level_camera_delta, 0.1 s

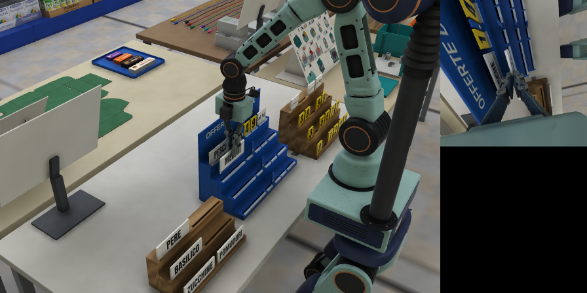R 44 850 1204, 0 100 -1, 82 0 -57, 4. Base. Camera 1049, 0 57 82, 100 -1 0

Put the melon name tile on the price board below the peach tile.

R502519505501500500496 B500500500
